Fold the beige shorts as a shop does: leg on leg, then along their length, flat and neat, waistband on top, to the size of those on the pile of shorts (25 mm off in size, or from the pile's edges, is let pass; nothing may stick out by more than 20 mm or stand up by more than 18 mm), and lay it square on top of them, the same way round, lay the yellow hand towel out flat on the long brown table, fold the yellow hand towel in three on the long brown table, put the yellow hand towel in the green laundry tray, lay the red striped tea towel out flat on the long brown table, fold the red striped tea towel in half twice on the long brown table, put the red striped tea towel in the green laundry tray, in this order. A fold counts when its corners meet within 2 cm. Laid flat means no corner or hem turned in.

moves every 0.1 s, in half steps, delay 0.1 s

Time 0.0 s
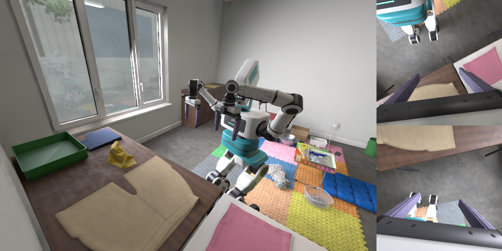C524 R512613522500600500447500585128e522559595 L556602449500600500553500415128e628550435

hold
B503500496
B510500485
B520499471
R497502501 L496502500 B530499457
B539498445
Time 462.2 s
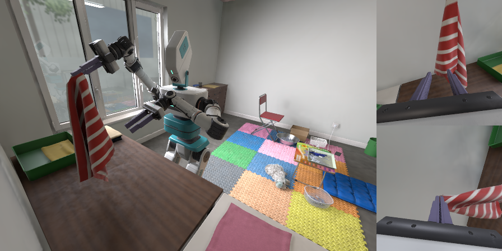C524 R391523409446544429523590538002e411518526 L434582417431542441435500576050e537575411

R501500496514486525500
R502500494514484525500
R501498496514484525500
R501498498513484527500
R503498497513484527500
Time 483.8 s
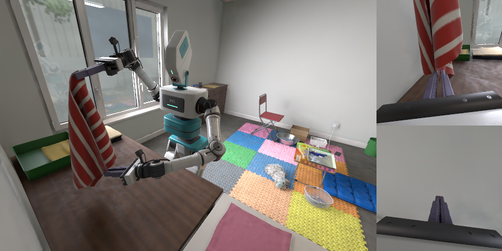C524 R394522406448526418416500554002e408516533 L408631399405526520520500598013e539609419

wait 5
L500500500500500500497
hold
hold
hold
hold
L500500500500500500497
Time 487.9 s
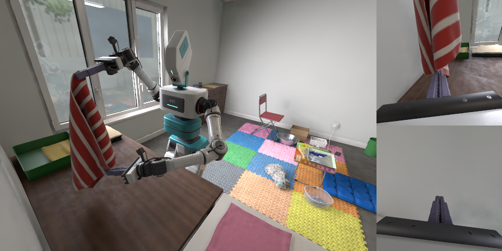C524 R394523409451529418415504552002e406516536 L412629398407531520521502598002e542606417

R494506538505496482500 L542482497491504484500
R493506540503496482500 L542482497493506484500
R495506541503496482500 L542482497493506484500
R494506543505496481500 L541482499491504486500
R498510544505496481500e481506538 L544478502491504486500
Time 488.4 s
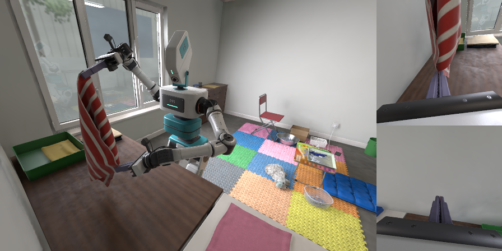C524 R392524421460539417415517549002e398517546 L424624397413546521526506596002e550595414

R500512545505498482500 L548478510493506484500
R501512548505496482500 L548476514493506484500
R501512548505496482500 L546476514493504484500
R501514548503496482500 L546476514491504484500
R503514548503496482500 L548476514491506484500
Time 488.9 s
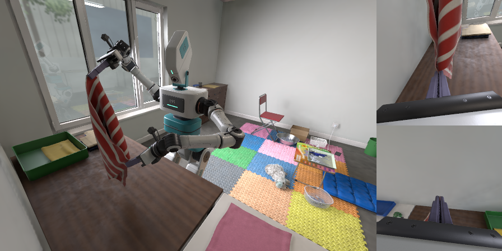C524 R392527434470549418417530547002e392520557 L436618400421559519530509595002e559586414

R503512548505496482500 L549476512493506484500
R503512548505496482500 L546476514493504484500
R506516545505496482500 L543476517492504486500
R509518542504498484500 L541476520494504487500
R510520540504498484500 L540478520494504487500
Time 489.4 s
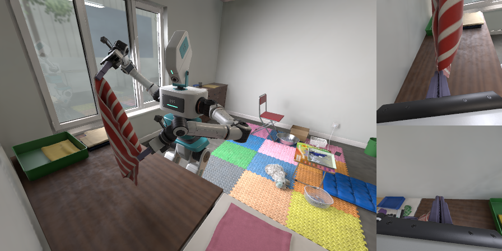C524 R393531447482555418421542545002e386526568 L449611403431571517535512593002e565580416

R512518541503496486500 L540478520494504487500
R511518543503496486500e491518535 L539476521494504489500
R511520543504498484500e493516534 L539476521494504489500
R511518543504498484500 L539478521494504487500
R511518543503496486500 L539478521494504487500
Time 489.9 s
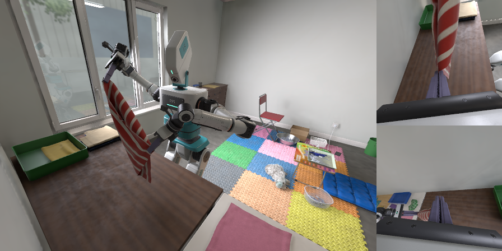C524 R396536459492559420427551545002e383532577 L460605409440579514540514591002e570575417

R509518542503496486500 L540478520494504487500
R510520540506496485500 L539478521494504487500
R513524539506496485500 L536480523494504487500
R515530538503496486500 L534482522494504487500
R515532538503498486500 L534482524494504487500
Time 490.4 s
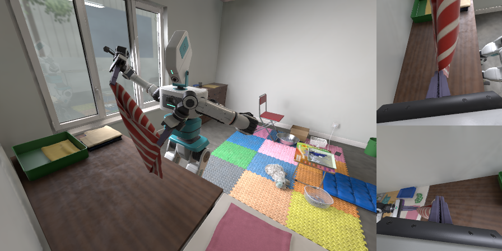C524 R399542470503562422433559544002e380539585 L471599415451586511544514589002e572571419

R513532537504498484500 L534480524494504487500
R516532536504496484500 L534482522494504487500
R516532536503496486500 L532482523494504487500
R516530536503496486500 L532482523494504487500
R516530536504496484500 L532482523494504487500
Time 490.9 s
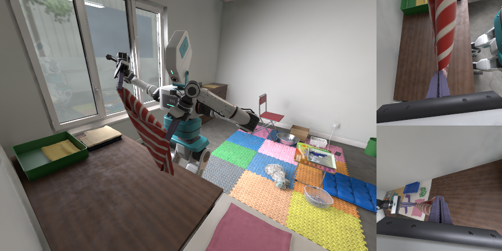C524 R403551480513563423440567544002e379549594 L480594421461592507549514586002e572568419

R514532535504496484500 L532482523494504489500e499478504
R514534535503496486500 L532484523494504487500
R514536531503498486500 L526488521494504487500
R512540524504498489500 L521494519495504490500
R514544520504496489500 L518498515495502490500
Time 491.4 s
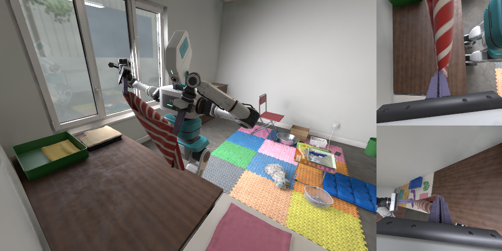C524 R408560490524562425449574544002e379560602 L489589427472596502553513583002e571563419

R514544520502496488500 L518500515495502490500
R511544521502498488500 L517500517495504490500
R513542522502498488500 L519498518495504490500
R514542520502498488500 L520496516494502489500
R514542520503496486500 L518498515494502489500e493480502
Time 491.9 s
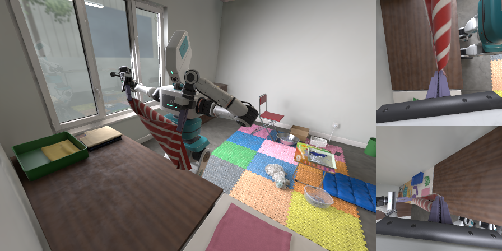C524 R411572496533560427456578545002e382570609 L494589432482598498557512581002e569561419

R513544522505496487500 L517498517495504490500e499478504
R511544521504498489500 L519498518495504490500e499482504
R514542520502498488500 L519498518495502490500e497482503
R512540520502498490500e521538519 L518498515495502490500e497482503
R506524513502498494500 L510498508
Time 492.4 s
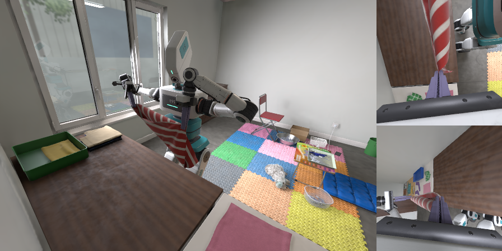C524 R415584501542558430465581546002e387580615 L499588437491599493560511579002e568556420

L503500503
hold
R500500500
hold
R500500500
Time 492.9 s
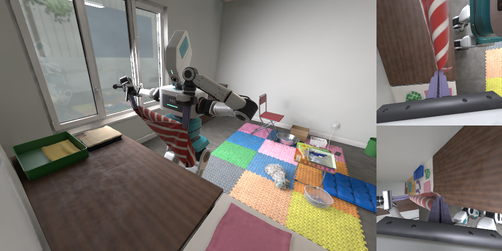C524 R416587503544557431466582546002e388583617 L500588438494599492561510579002e568554420

hold
hold
hold
hold
hold
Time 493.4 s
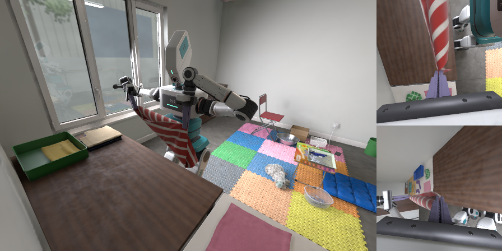C524 R416587503544557431466582546002e388583617 L500588438494599492561510579002e568554420

hold
hold
hold
hold
hold
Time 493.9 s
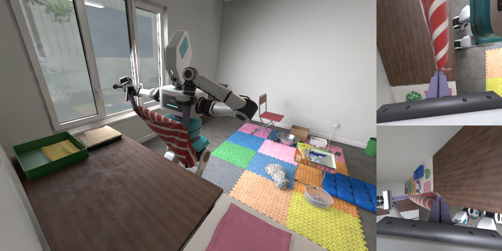C524 R416587503544557431466582546002e388583617 L500588438494599492561510579002e568554420

hold
hold
hold
hold
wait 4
L503500499497500497509
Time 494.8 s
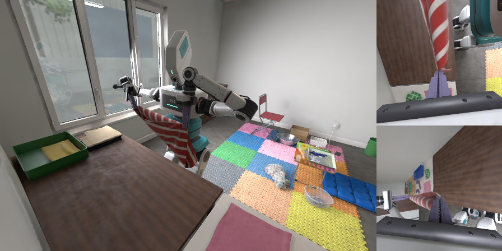C524 R416587503544557431466582546002e388583617 L500588438494599492561510579002e568554420

L503500497494500493500e490484503
L503498497493500491500
L503498497493500491500e488478504
L503500497493500491500
L503498497492500493500e490482503
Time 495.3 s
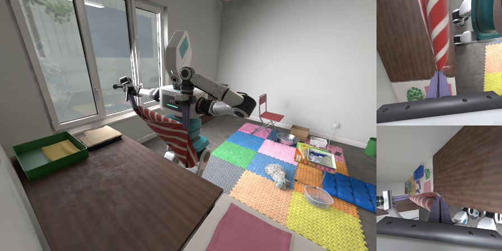C524 R416587503544557431466582546002e388583617 L501588437501599486561510578003e565551420

L503498497493500491500
L505500498495500492500
L503500497495500492500e492480505
L503498497493500491500
L503498499
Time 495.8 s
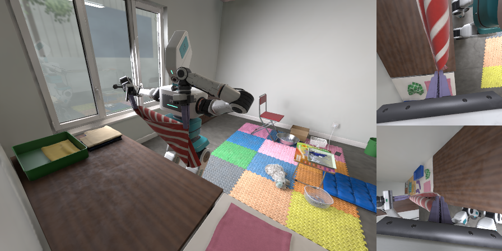C524 R416587503544557431466582546002e388583617 L502587436509598480562510578003e562546421

hold
hold
hold
hold
hold
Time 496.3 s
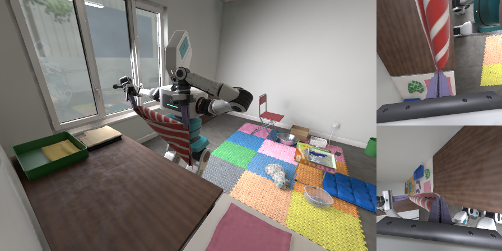C524 R416587503544557431466582546002e388583617 L502587436510597479562510577003e561545421

hold
hold
hold
hold
hold
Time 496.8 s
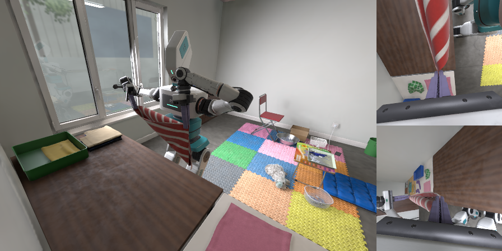C524 R416587503544557431466582546002e388583617 L502587436510597479562510577003e561545421

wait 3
R497500501
R497500503
R494500504
R494500504
R496500505
R496500505
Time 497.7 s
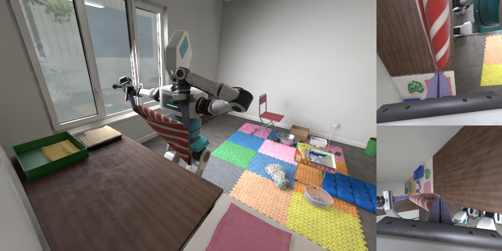C524 R415587504544557431466582546002e389584617 L502587436510597479562510577003e561545421

R494500504
R495500502
R497500503
R497500503
R497500503
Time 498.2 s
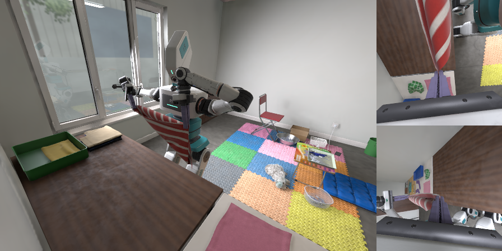C524 R414587505544557431466582546002e389584617 L502587436510597479562510577003e561545421

hold
hold
hold
hold
hold
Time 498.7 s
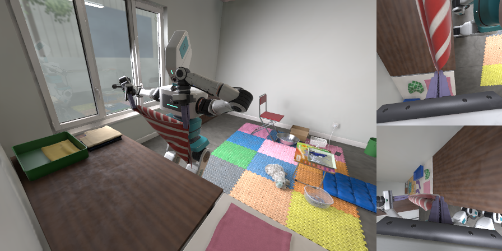C524 R413587505544557431466582546002e389584618 L502587436510597479562510577003e561545421

hold
hold
hold
hold
hold
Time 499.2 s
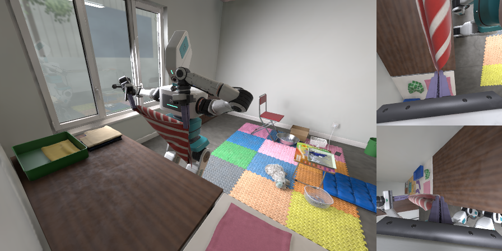C524 R413587505544557431466582546002e389584618 L502587436510597479562510577003e561545421

hold
hold
hold
hold
hold
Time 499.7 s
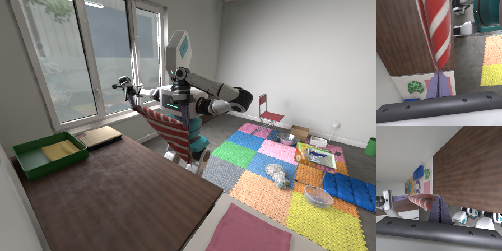C524 R413587505544557431466582546002e389584618 L502587436510597479562510577003e561545421

L501500498500500500509
hold
hold
hold
hold
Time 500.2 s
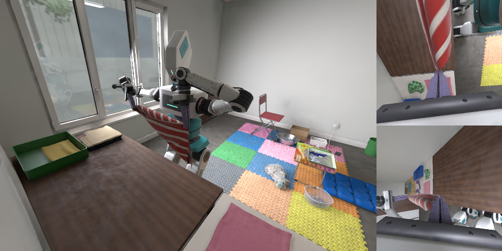C524 R413587505544557431466582546002e389584618 L502587436510597479562510577003e561545421

hold
hold
hold
hold
hold
hold
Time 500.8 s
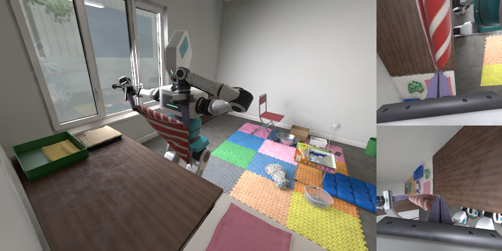C524 R413587505544557431466582546002e389584618 L502587436510597479562510578003e561545421

hold
hold
hold
hold
hold
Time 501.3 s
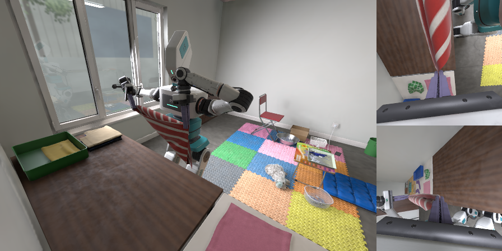C524 R413587505544557431466582546002e389584618 L502587436510597479562510577003e561545421

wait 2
R497500501500500500504
R497500503
R496500505
R494498504
R494498504
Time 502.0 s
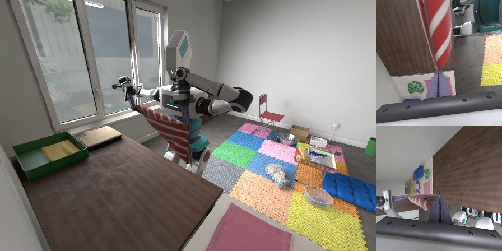C524 R413587505544557431466582546002e390585618 L502587436510597479562510577003e561545421

R497500503
R497500503
R494500504
R494500504
R494500504
